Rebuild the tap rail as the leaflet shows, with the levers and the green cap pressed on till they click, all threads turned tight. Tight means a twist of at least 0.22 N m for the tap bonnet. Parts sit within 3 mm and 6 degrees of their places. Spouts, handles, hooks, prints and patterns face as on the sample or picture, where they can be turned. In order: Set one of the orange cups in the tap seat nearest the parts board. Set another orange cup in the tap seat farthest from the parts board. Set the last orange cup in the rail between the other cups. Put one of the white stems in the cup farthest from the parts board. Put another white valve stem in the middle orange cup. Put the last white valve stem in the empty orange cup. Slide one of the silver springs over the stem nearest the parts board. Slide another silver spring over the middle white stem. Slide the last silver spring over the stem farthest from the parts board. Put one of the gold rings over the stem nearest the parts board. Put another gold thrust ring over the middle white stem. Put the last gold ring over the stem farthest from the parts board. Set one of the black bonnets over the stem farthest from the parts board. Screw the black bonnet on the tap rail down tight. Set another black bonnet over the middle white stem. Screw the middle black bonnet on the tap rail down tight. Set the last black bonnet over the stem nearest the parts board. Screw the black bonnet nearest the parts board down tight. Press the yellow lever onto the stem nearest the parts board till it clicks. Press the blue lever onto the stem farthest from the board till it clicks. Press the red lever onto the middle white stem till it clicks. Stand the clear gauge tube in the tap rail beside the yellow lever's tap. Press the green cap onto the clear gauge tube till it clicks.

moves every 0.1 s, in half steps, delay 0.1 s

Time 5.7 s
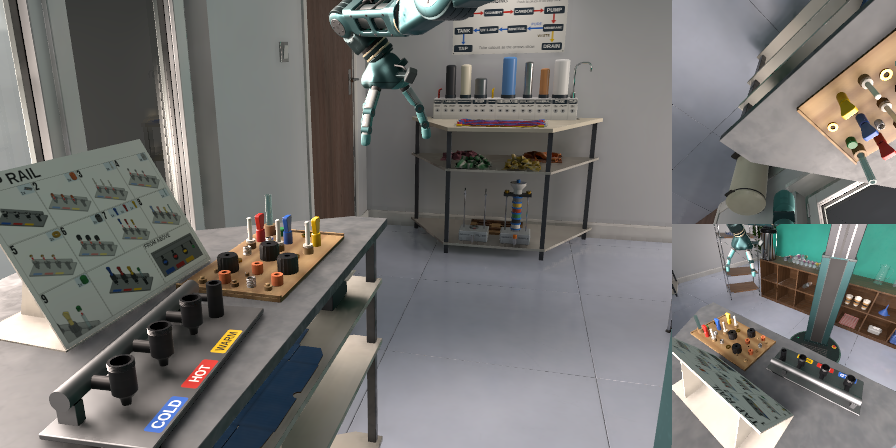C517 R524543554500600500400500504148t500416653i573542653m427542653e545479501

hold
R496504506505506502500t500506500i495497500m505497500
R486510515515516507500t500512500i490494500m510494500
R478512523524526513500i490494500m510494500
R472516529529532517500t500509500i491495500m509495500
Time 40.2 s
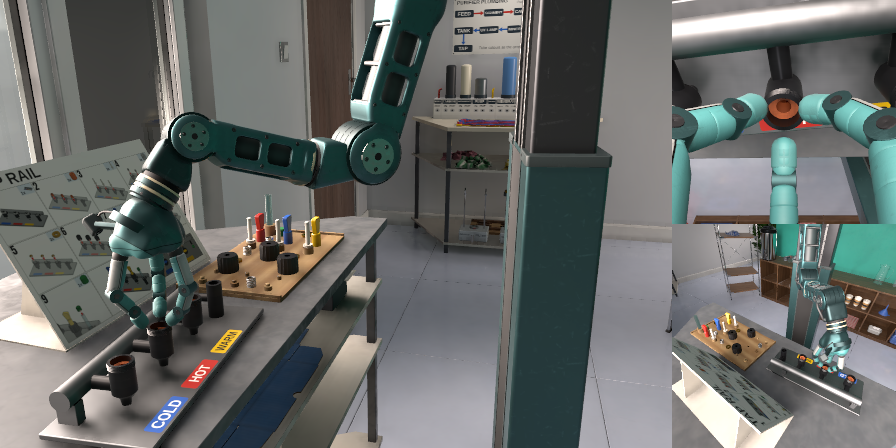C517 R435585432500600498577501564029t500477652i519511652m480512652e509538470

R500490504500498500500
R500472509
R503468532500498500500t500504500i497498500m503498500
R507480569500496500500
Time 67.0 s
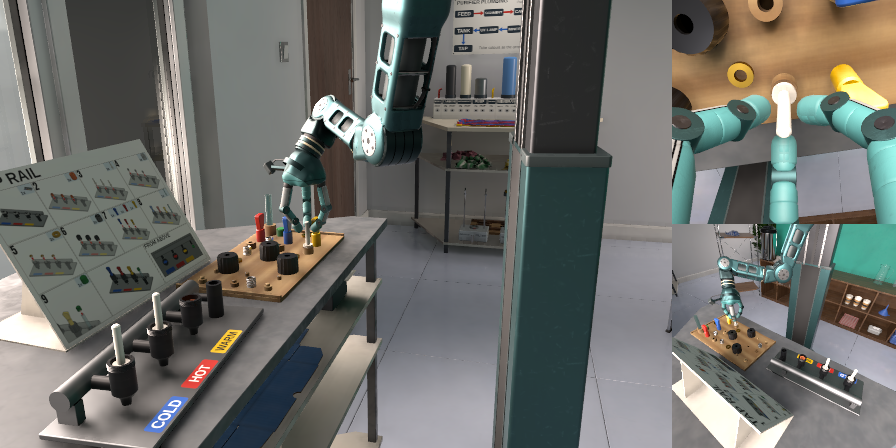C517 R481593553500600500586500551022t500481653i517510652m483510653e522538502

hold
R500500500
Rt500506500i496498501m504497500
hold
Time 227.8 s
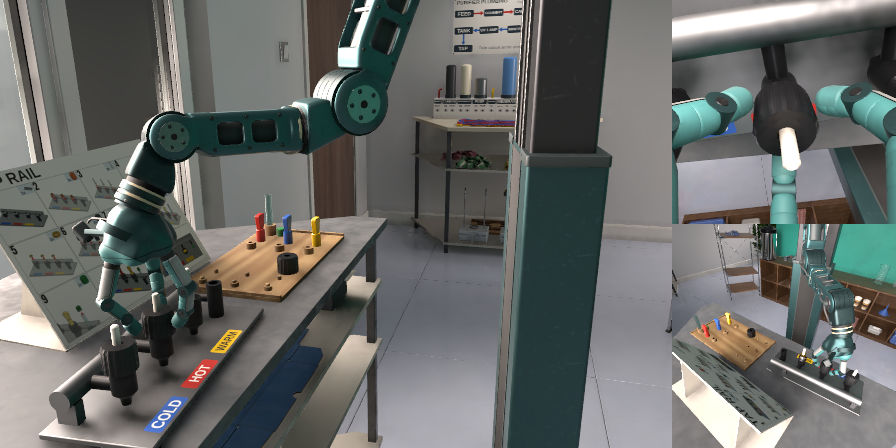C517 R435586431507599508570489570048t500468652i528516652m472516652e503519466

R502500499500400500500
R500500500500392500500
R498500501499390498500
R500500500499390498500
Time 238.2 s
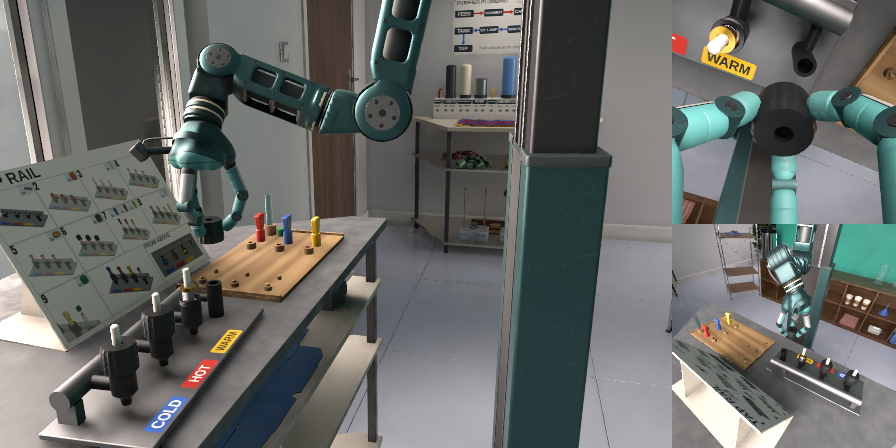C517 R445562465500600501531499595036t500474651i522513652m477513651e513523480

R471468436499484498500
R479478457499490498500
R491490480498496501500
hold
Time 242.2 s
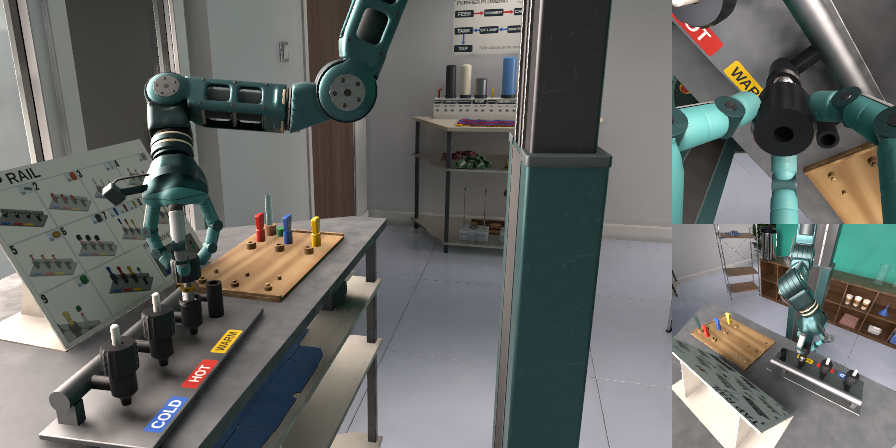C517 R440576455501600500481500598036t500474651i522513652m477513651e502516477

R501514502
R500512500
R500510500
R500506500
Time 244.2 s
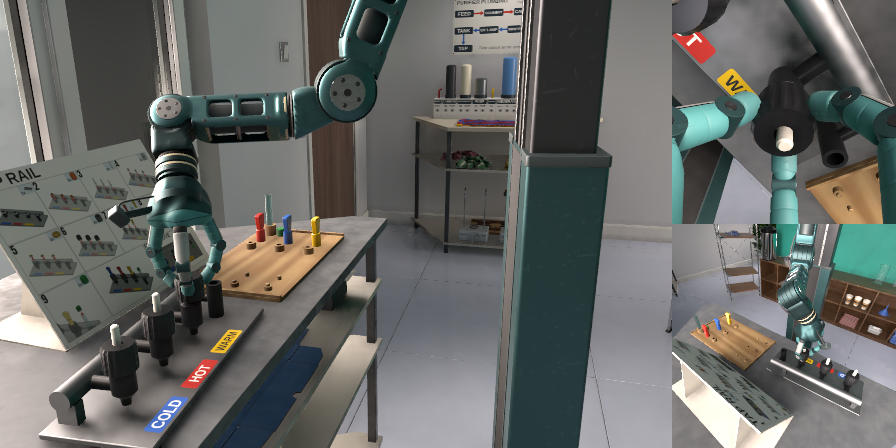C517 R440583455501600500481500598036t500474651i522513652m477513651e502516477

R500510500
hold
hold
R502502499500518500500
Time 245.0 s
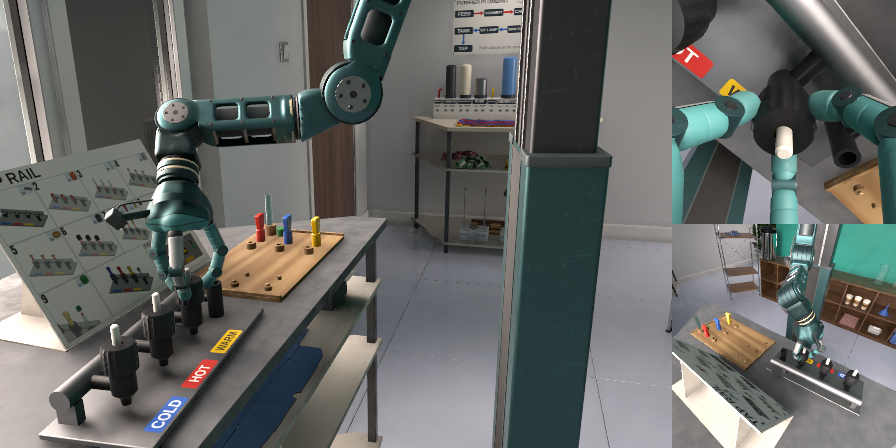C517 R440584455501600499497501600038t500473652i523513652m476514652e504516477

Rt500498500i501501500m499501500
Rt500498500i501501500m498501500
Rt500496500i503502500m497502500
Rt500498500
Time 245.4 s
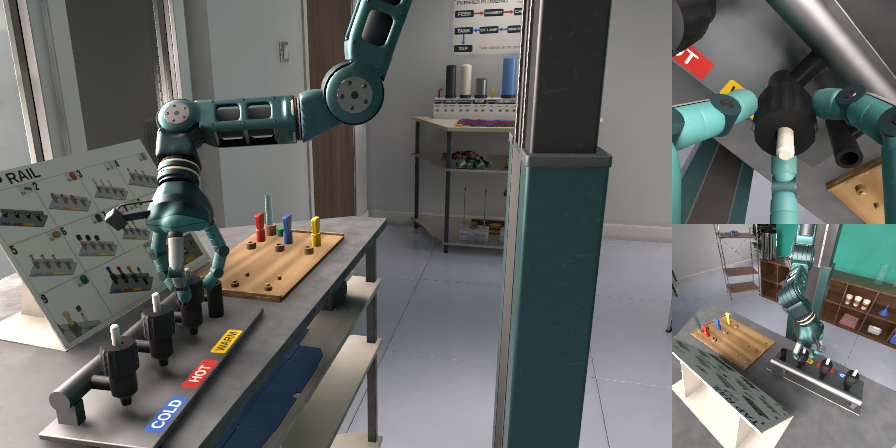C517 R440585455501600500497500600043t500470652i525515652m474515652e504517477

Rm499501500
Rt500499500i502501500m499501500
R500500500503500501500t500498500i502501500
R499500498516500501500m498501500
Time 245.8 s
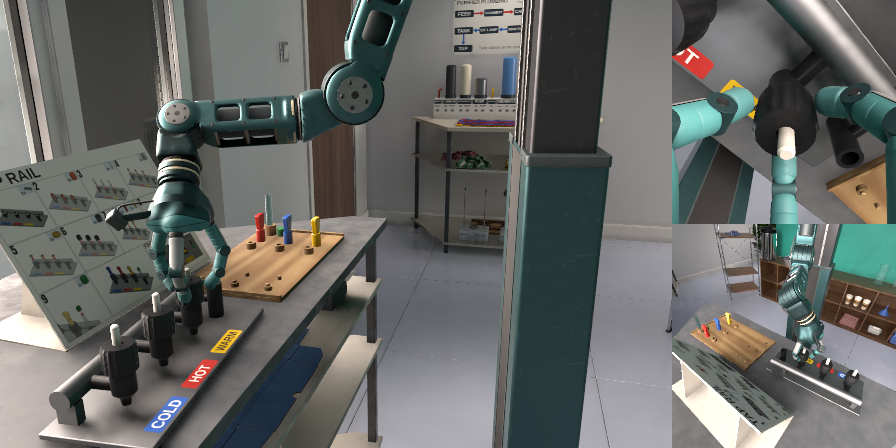C517 R440585455501600500497500600048t500468652i528516652m472516652e505517477

R498500496532500501500
R498500492539500502500
R498502492538500503500t500499500m499500500
R498500496523500501500m500500501
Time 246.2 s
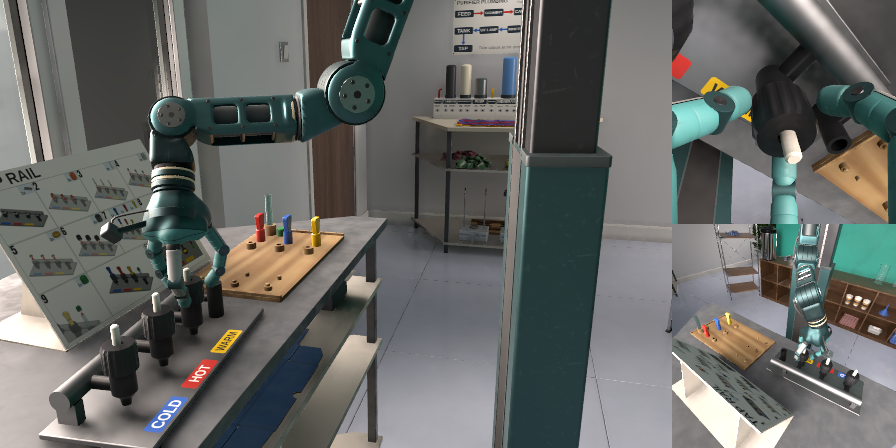C517 R440585454500596526497474596050t500467652i529517652m471517652e503516472

hold
R501500502
hold
hold
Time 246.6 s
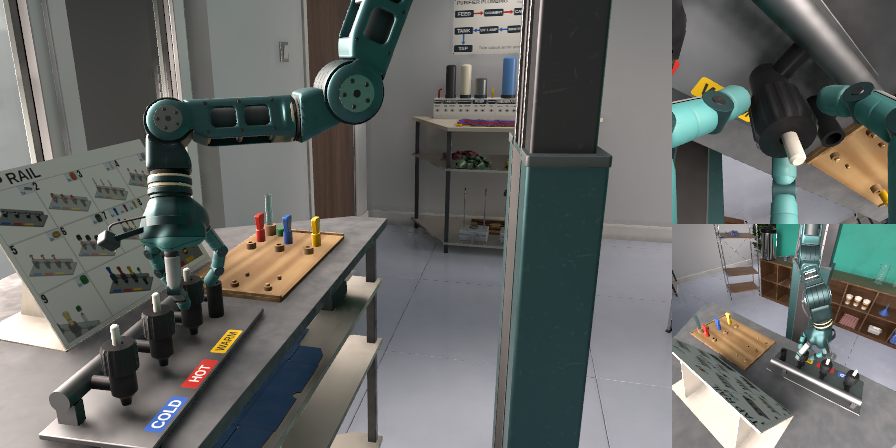C517 R440585454500596529497471596051t500466652i529517652m471517653e503516471

hold
R503500501500454500500
R504500503500408500500
R505500502500392500500
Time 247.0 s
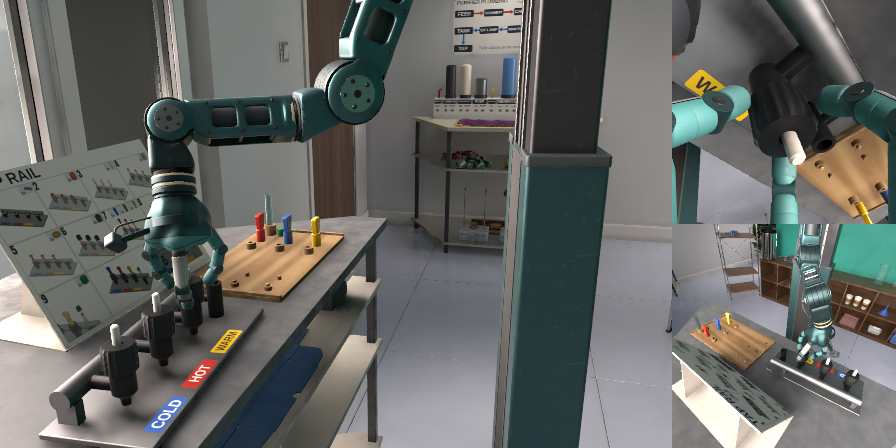C517 R440585454490596528466470589051t500466652i529517652m471517653e503516471

R504500503500390500500
R504500503500388500500
R501500502499390498500
R499500503499392498500
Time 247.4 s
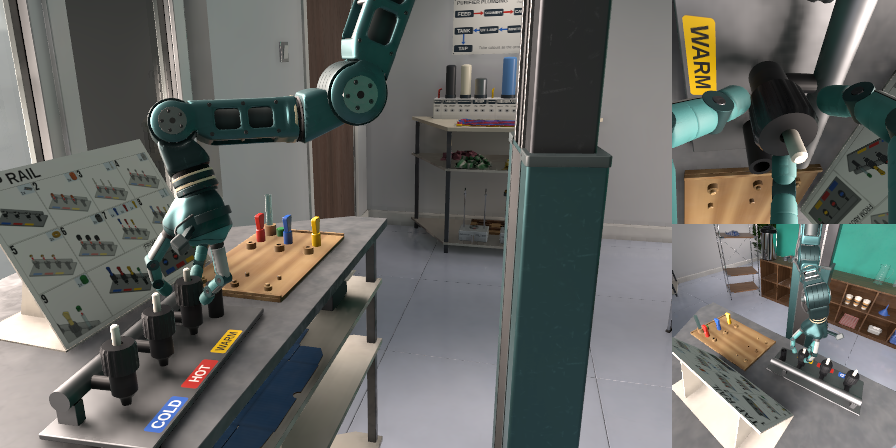C517 R441585455473596511411470534051t500466652i529517652m471517653e504516472

R499500503500392500500
R499500503500390500500
R499500503500390500500
R497500504500390500500
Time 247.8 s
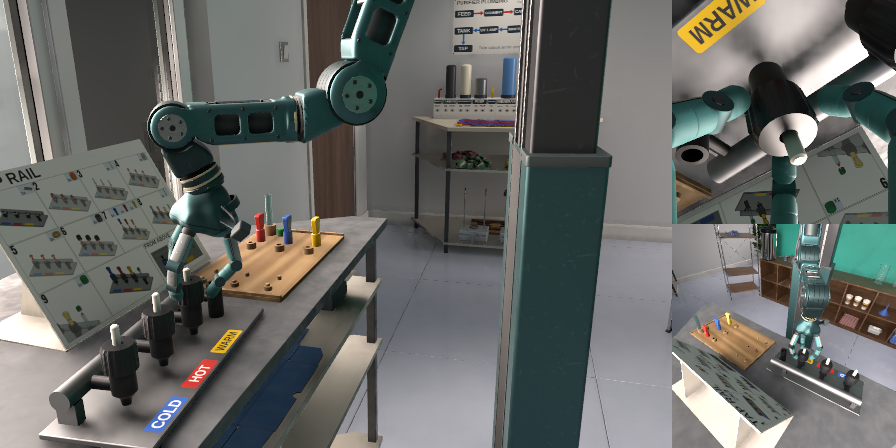C517 R440585455473595487414470458051t500466652i529517652m471517653e504516472

R498500501500390500500
R496500500502388499500
R497500499502390499500
R497500499500390500500
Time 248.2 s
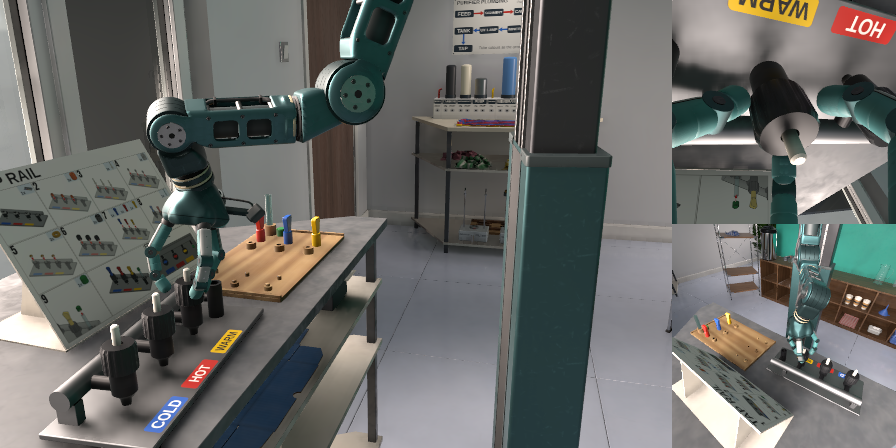C517 R440585455492596472474471408051t500466652i529517652m471517653e503516472

R498500501500390500500
R497500499500390500500
R497500499500390500500
R498498496500390500500
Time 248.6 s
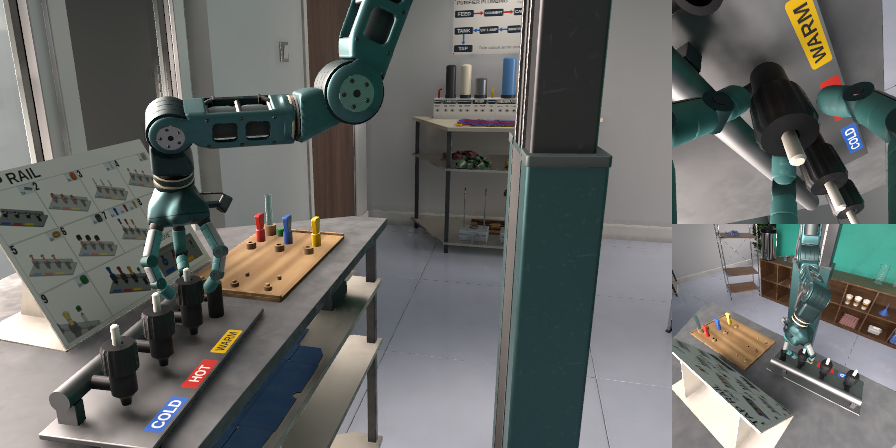C517 R440585455516596475551471419051t500466652i529517652m471517653e503516472

R498498496500398500500t500502501i498499501m503498500
R497500499500436500500t500504501i496498501m505497500
Rt500504500i496498500
Rt500506500i495497500m505497500
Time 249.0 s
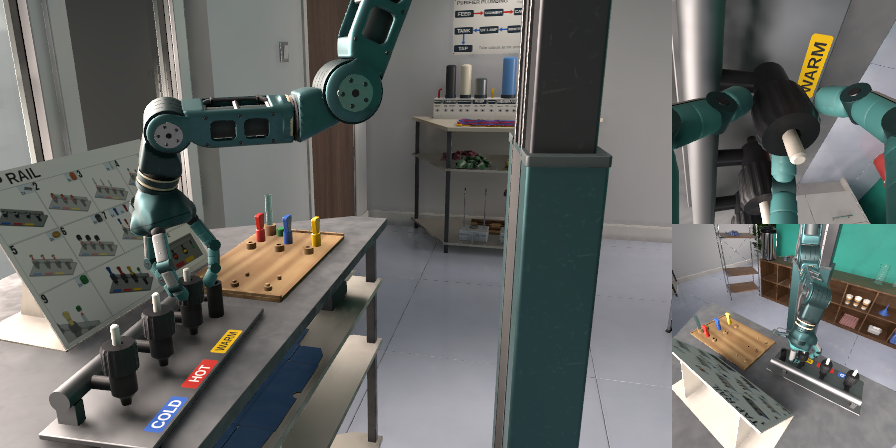C517 R440585455526596486583470452044t500469653i526515653m475515653e502515471

Rt500506500i495497500m505497500
Rt500505500i499499500m501500500
Rt500503499i494497498m506497498
R503500501500500500500t500509496i486492494m514492494
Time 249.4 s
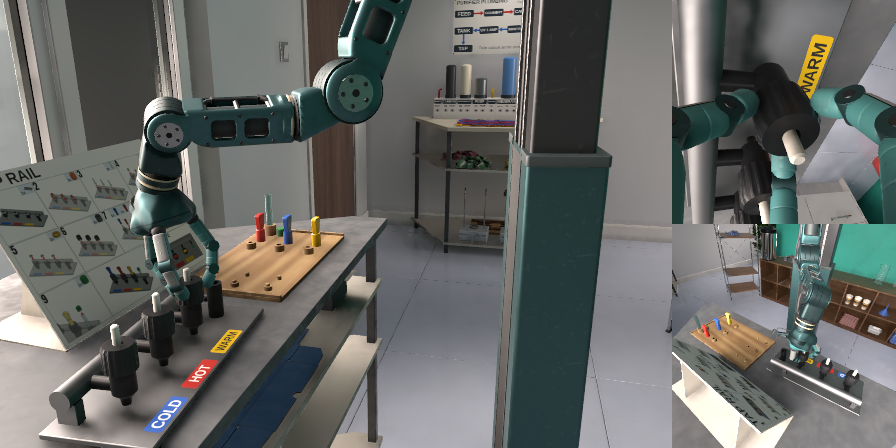C517 R440585455526596486583471452040t500472653i525515653m475514653e502516471

Rt500515493i479488489m521488489
Rt500516493i478488489m522487489
R501500502500508500500m522488489
R503500501500546500500
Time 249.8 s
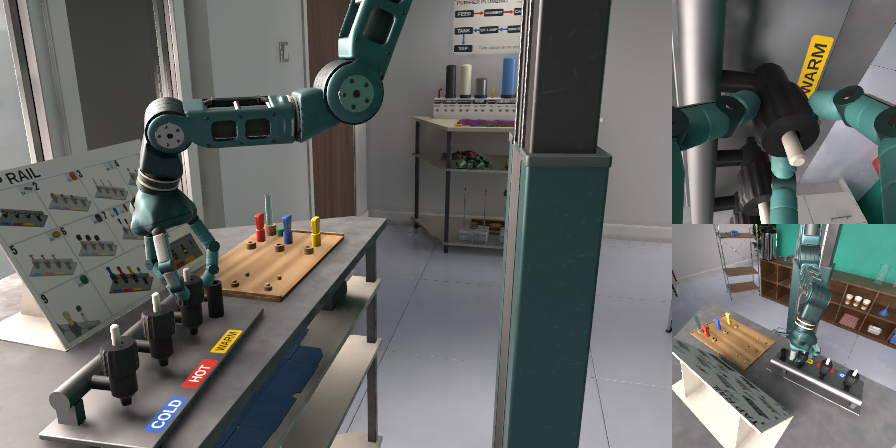C517 R440585455525596485582471450037t500474652i524514652m477513653e503516472

R504500503500588500500
R505500502500606500500
R505500502500610500500
R506500499500610500500
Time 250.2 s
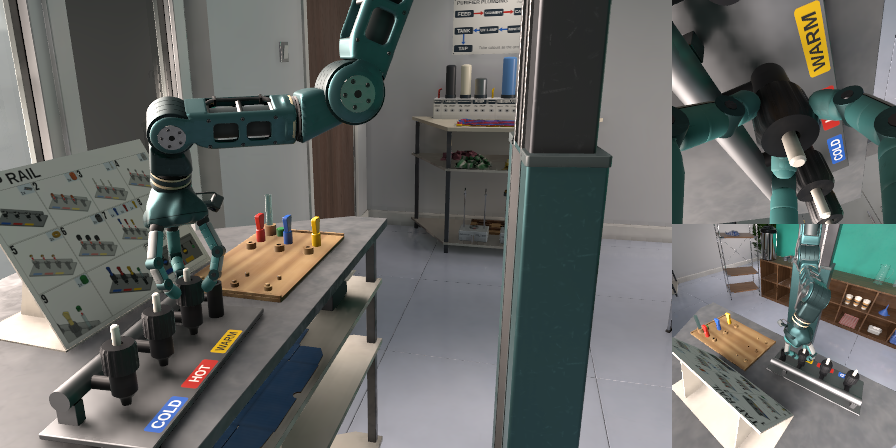C517 R440585455508596472528471408037t500474652i524514652m477513653e504516472

R506500499500610500500
R505500497499610498500
R504500495499610498500
R503500496499610498500
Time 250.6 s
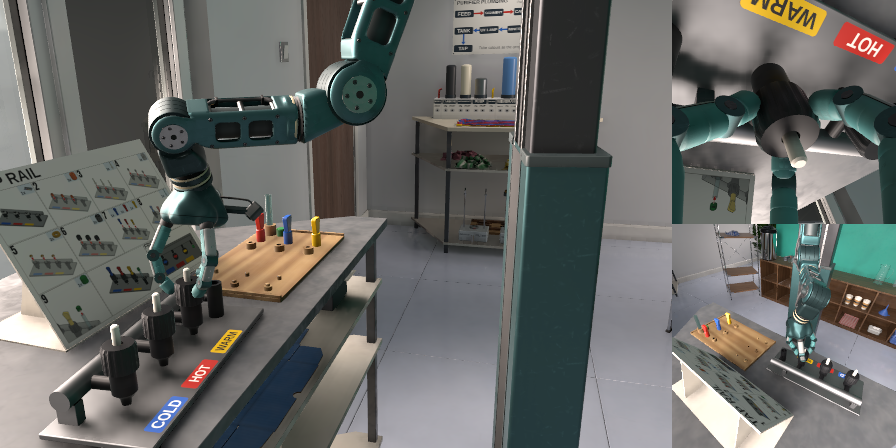C517 R441585455485596475450471418037t500473652i523514652m477513653e504516472

R502500495500608500500
R502500495500610500500
R499500494498610501500
R497500495498610501500
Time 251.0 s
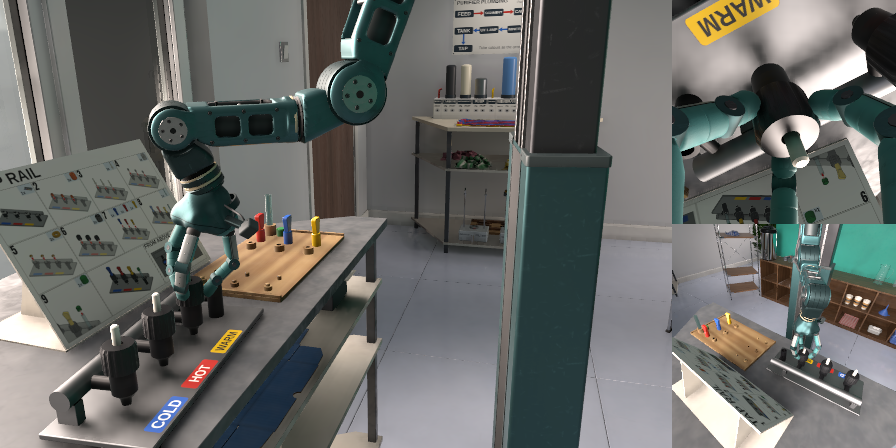C517 R441585455471596495406471481037t500473652i523514652m477513653e504516472

R497500495500610500500
R495500496500610500500
R495500496499610503500
R494500497499610503500
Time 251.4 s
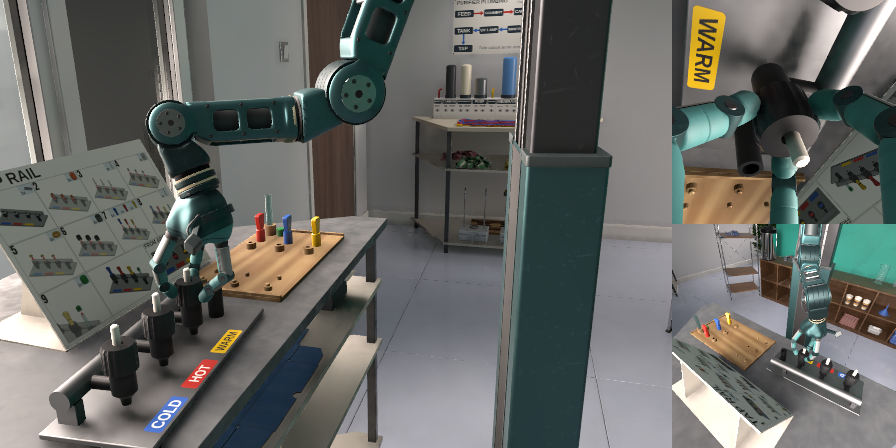C517 R441585454477596518423471556037t500473652i523514652m477513653e504516471

R492500497500610500500
R493500499500610500500
R494500501501602502500
R496500500501564502500
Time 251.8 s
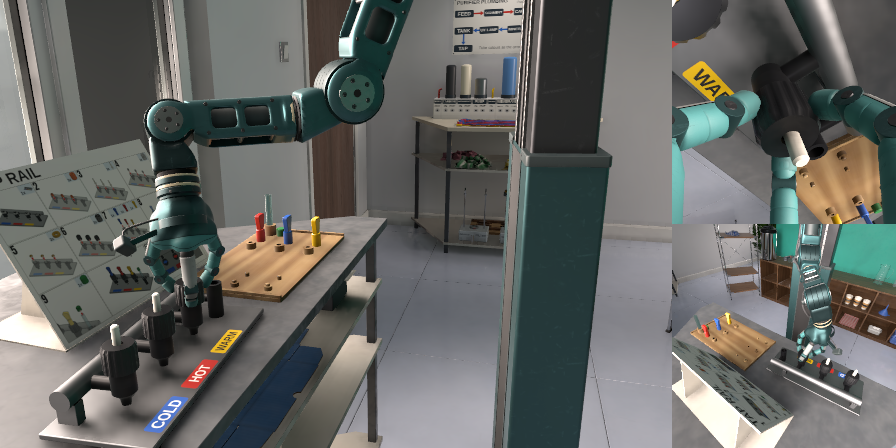C517 R440585454497596529488471595037t500473652i523513652m477513653e503516471

Ri480489490
hold
R498500501501500502500
hold
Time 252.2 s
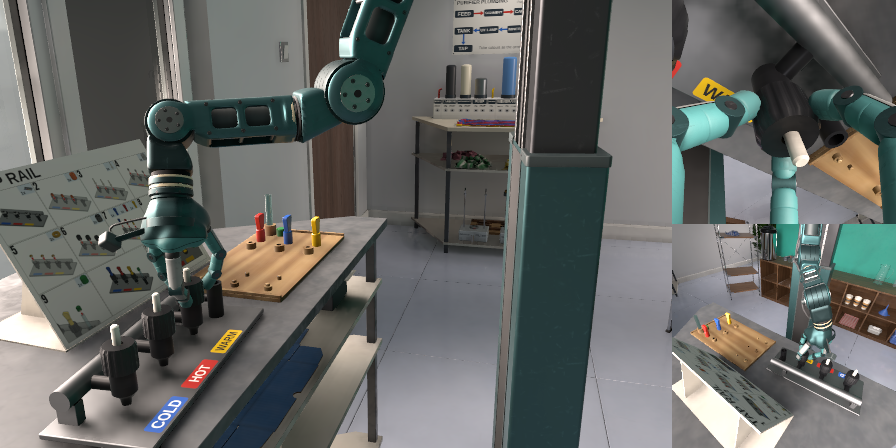C517 R440585454500596529498471596037t500474652i523514652m477513653e503516471

hold
Rt500511495i484492493m516491492
Rt500504499i494497498m506497498
Rt500499500i501500500m499500500
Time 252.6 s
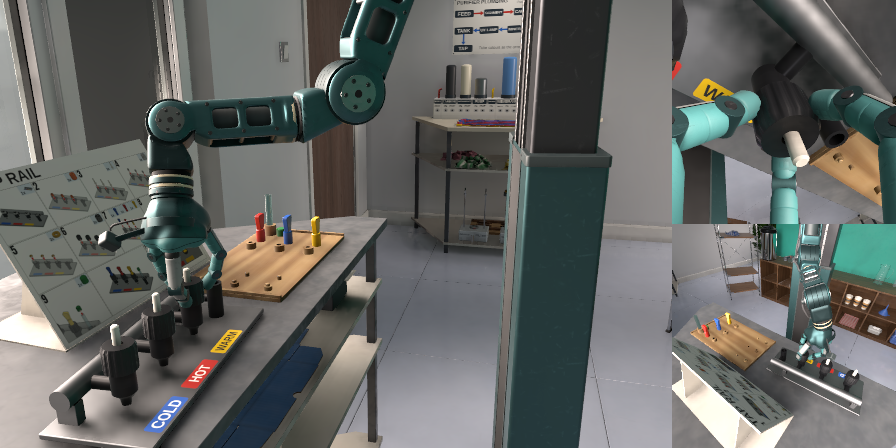C517 R440585454500596529498471596038t500473652i524514652m476514653e503516471

Rt500499500i501501500
Rt500498500i502501500m499501500
Rt500498500i502501500m499501500
Rt500495500i504502500m496503500
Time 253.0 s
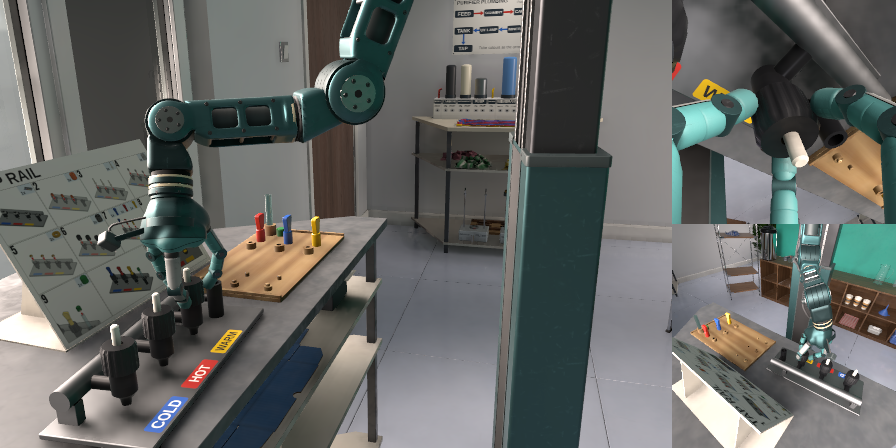C517 R440585454499596529498471596043t500471652i526515653m474515653e503516471

R501500502t500495500m496503499
Rt500497500m497502499
hold
R503500501500492500500
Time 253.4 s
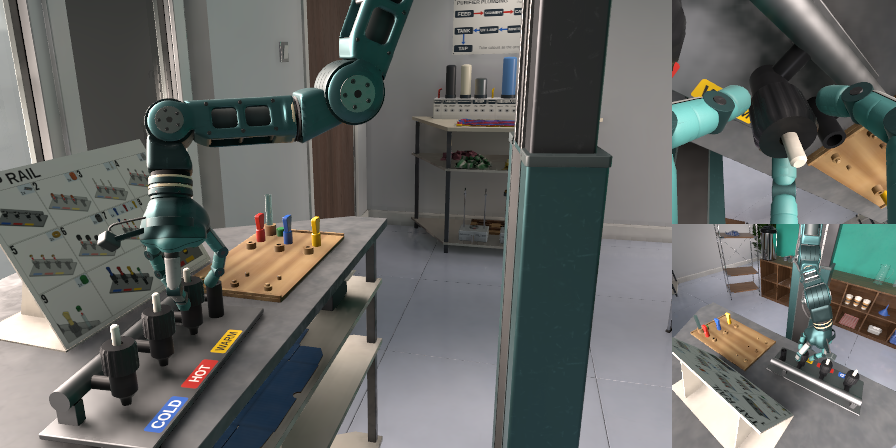C517 R440585454499596529498471596051t500466652i529517653m470517652e503516471

R503500501500452500500
R504498503500412500500m501500500
R504498503500394500500
R504500503499390498500
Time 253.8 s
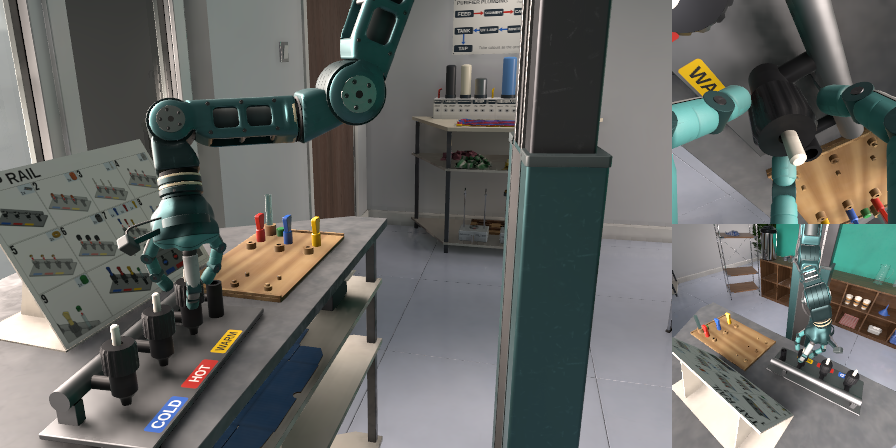C517 R440585455484595525448470580051t500466652i529517653m470517652e504516472

R504500503499390498500
R502500504500390500500
R499500503500390500500
R499500503500392500500
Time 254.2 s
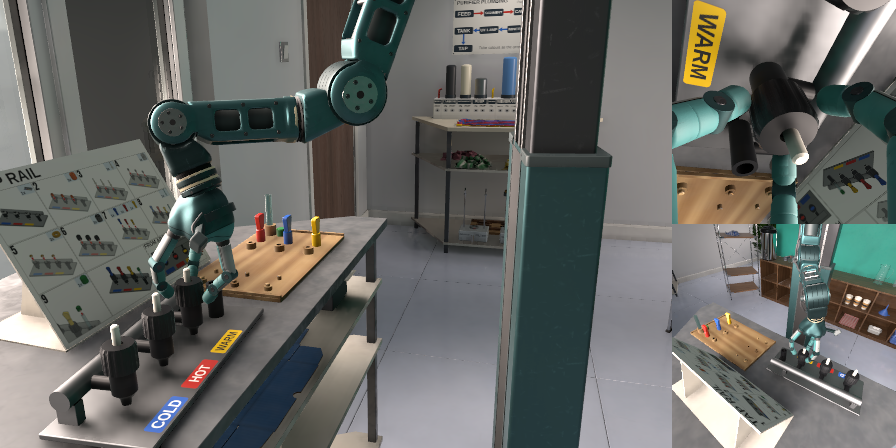C517 R441585455471596505406470515051t500466652i529517653m471517652e504516472

R499500503500390500500
R499500503502390499500
R498500501502390499500
R498500501500390500500
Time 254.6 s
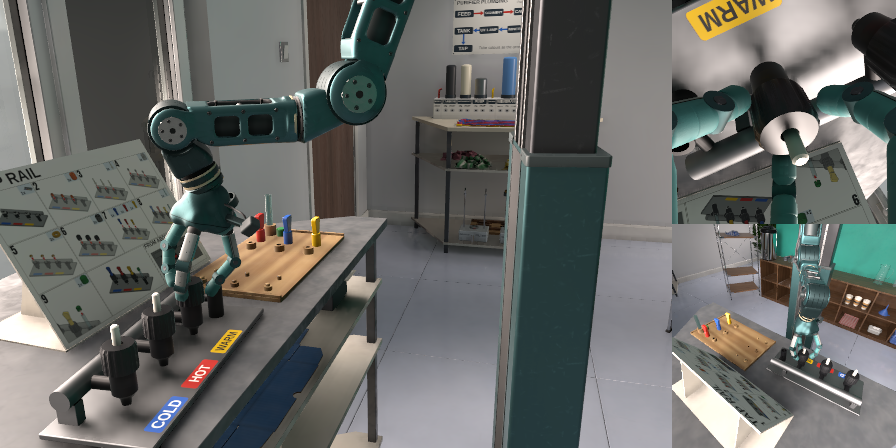C517 R440585455477596482425471441051t500466652i529517653m471517652e504516472

R496500502500390500500
R496500502500390500500
R497500499500390500500
R497500499500390500500
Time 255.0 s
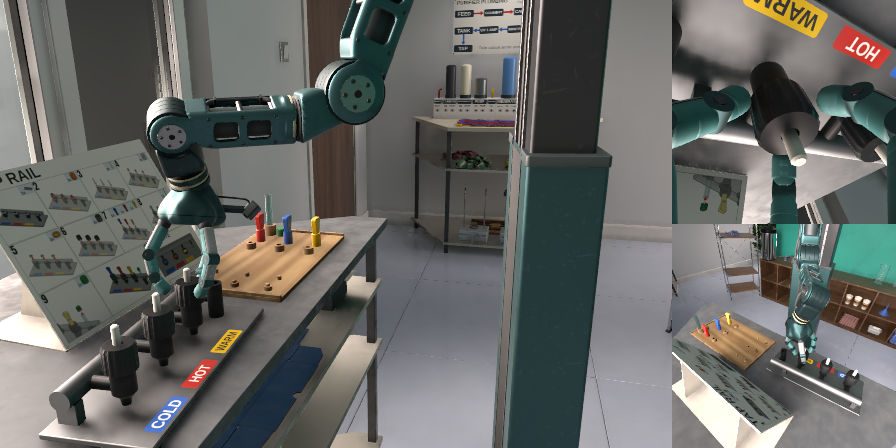C517 R440585455498596471494471405051t500466652i529517653m471517652e503516472

R496500497500390500500
R497500499500390500500
R499500498500392500500
R499498498500398500500t500502500i497498500m502499500
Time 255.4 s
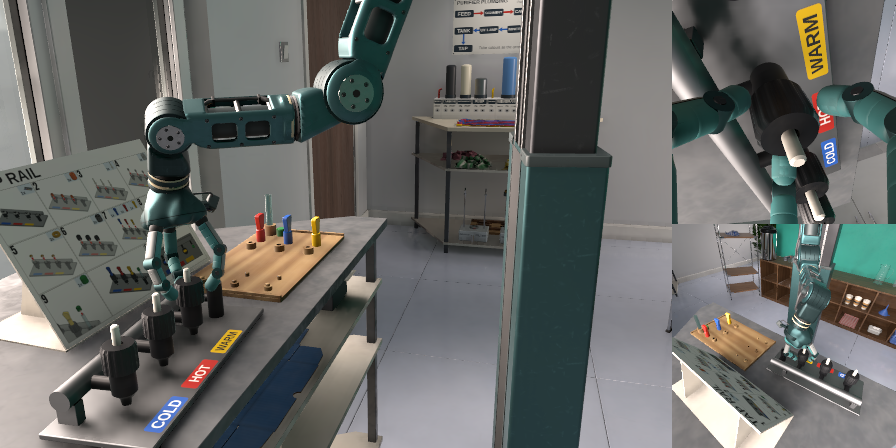C517 R440585455521595479566470431051t500466652i529517653m471517652e503516472

R499498498501436502500t500505500i495497500m504498500
hold
Rt500505500i495497500m504498500
Rt500505500i499500500m504498500
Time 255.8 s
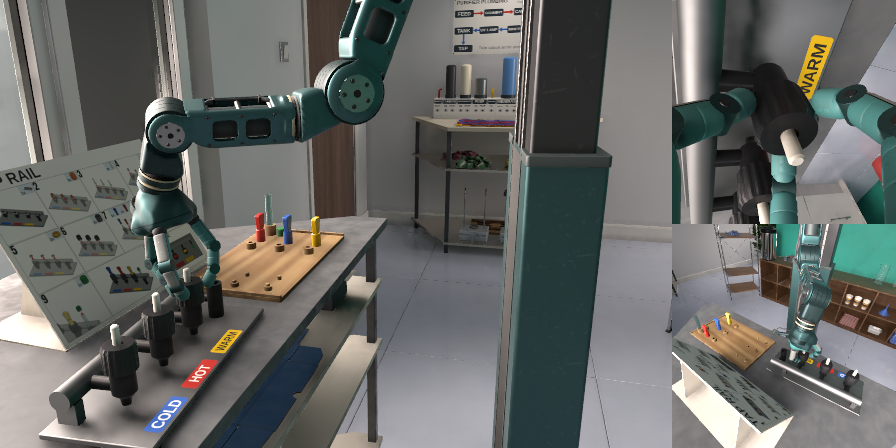C517 R440585455525596486583471452042t500471652i525514653m474515652e503516472

Rt500499500m504498500
Rt500503499i495497498m503498499
Rt500509497i487492495m510494496
R501502502500508500500t500513495i483490492m514492493
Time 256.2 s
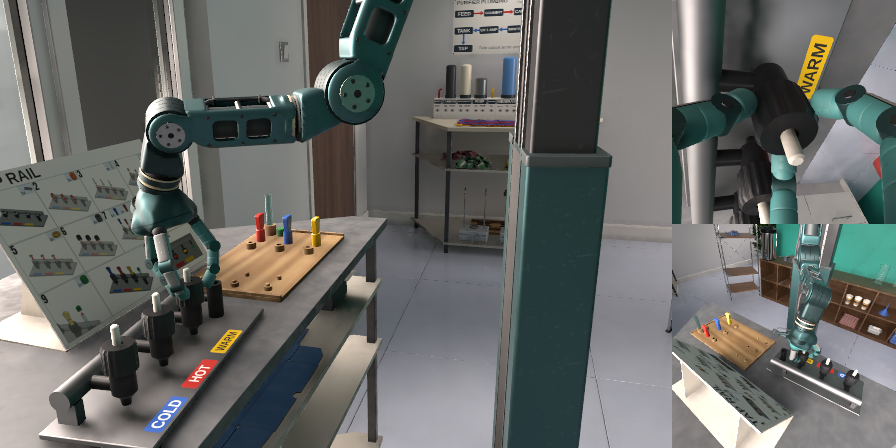C517 R440585455525596486583471452040t500472652i524514653m476514652e503516472

R501500502500546500500i484491493
R504500503499588498500
R504500503500606500500
R505500502500610500500t500512496i484490493m514492494
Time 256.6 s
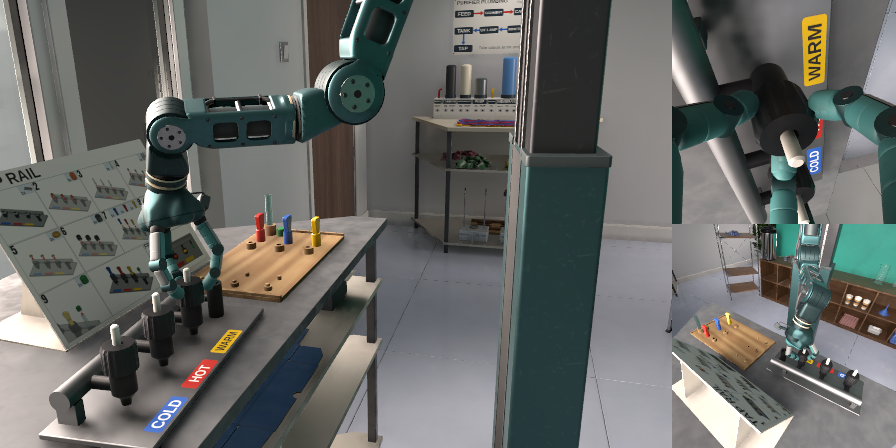C517 R440585455514596474546471416038t500473652i523514652m476514652e503516472

R504500500500610500500t500514495i482489492m516491493
R504500500500610500500t500515494i480488490m518490491
R504500498500610500500t500516494i479488490m519489491
R504500498499610498500
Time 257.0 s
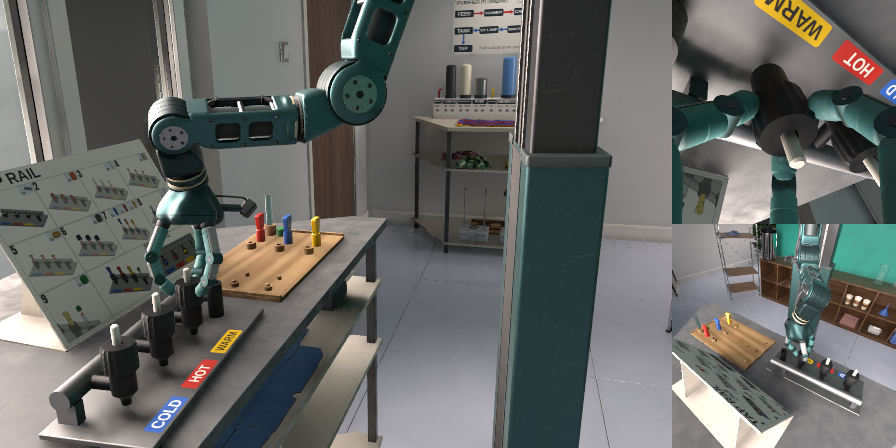C517 R440585455490596473469471410037t500473652i523513652m476514652e504516472

R503500496499610498500
R503500496500610500500
R500500496500608500500
R500500496498610501500
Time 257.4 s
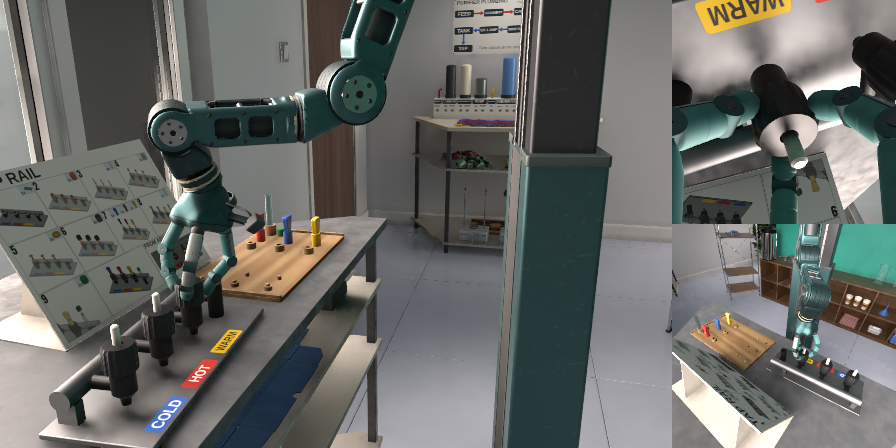C517 R441585455474596489412471462037t500473652i523513652m476514652e504516472

R498500496498610501500
R498500496500610500500t500514494i482489491m517490492
R496500497500610500500t500516494i480488490m519489491
R496500497501612502500t500514494i482489491m517490492
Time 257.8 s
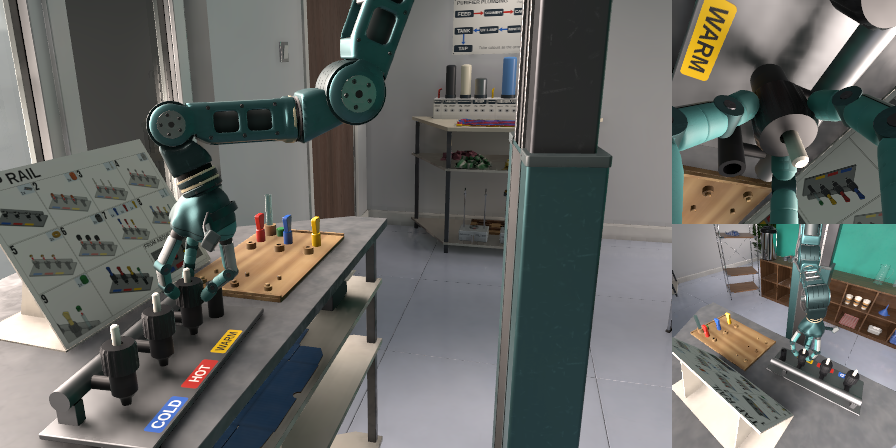C517 R441585454474596512413471539037t500473652i523513652m477514652e503516472

R496500497501610502500t500516494i480488490m519489491
R495500498501610502500i480488490
R495500498500610500500i480488490
R496500500500602500500i480488490
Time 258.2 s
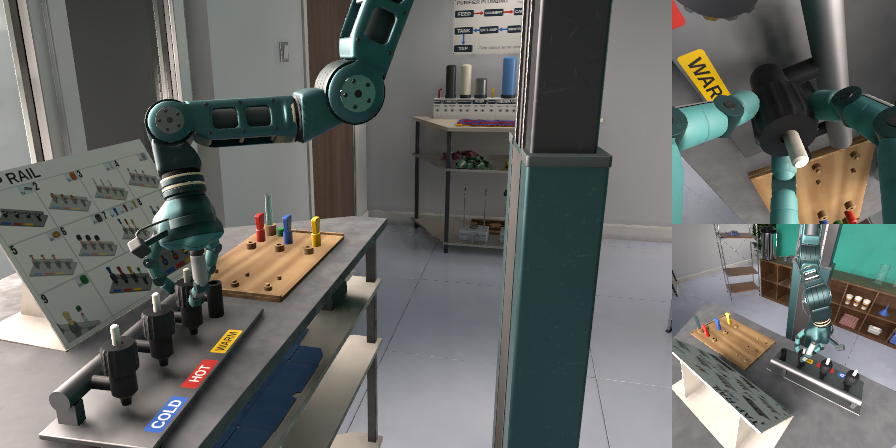C517 R440585454492596528471471591037t500473652i523513652m476514652e503516471

R496500502501564502500
R498500501
R500500500501502502500
hold
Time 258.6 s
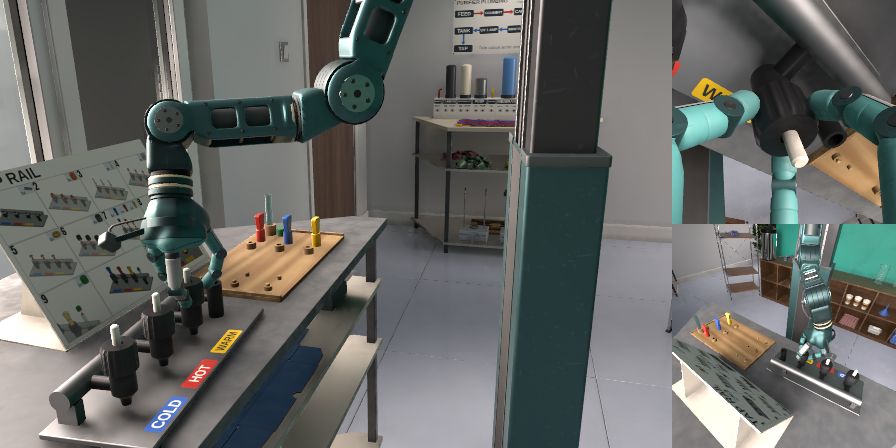C517 R440585454499596529498471596037t500473652i523513652m476514652e503516471

R500500500500500500500t500512495i485491493m515491493
Rt500504499i495497498m505497498
Rt500499500i501500500m499500500
Rt500499500m499501500
